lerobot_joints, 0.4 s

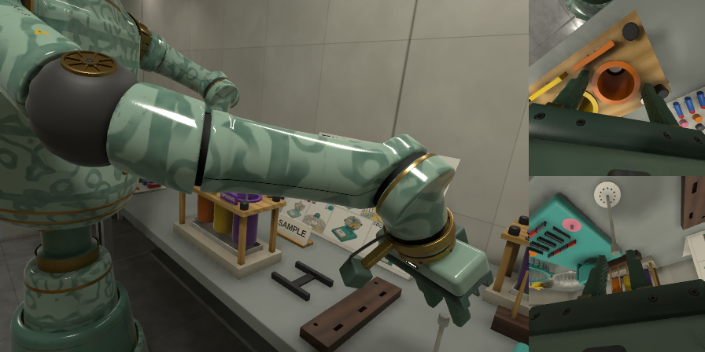R joints 65 32 -62 50 89 -57 -2, 685 -290 143, 51 26 -82, -45 89 0, 28. L joints 64 42 -83 132 108 -116 126, 288 144 168, -9 0 -100, 0 100 0, 77. Torso joints 407. Base. Camera 451 -659 395, -2 96 -26, 100 5 7
{"right_j1.pos": 65.2, "right_j2.pos": 31.9, "right_j3.pos": -62.4, "right_j4.pos": 49.9, "right_j5.pos": 89.5, "right_j6.pos": -57.0, "right_j7.pos": -2.3, "right_grip.pos": 25, "left_j1.pos": 64.3, "left_j2.pos": 42.4, "left_j3.pos": -83.0, "left_j4.pos": 131.9, "left_j5.pos": 108.5, "left_j6.pos": -116.3, "left_j7.pos": 126.4, "left_grip.pos": 70, "t1.pos": 406.6, "forward.pos": 0.0, "left.pos": 0.0, "turn_left.pos": 0.0}

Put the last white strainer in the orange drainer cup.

{"right_j1.pos": 63.9, "right_j2.pos": 30.3, "right_j3.pos": -61.8, "right_j4.pos": 46.7, "right_j5.pos": 89.2, "right_j6.pos": -54.8, "right_j7.pos": -5.5, "right_grip.pos": 25, "left_j1.pos": 66.1, "left_j2.pos": 42.4, "left_j3.pos": -83.0, "left_j4.pos": 132.6, "left_j5.pos": 110.6, "left_j6.pos": -116.7, "left_j7.pos": 127.4, "left_grip.pos": 70, "t1.pos": 406.6, "forward.pos": 0.0, "left.pos": 0.0, "turn_left.pos": 0.0}
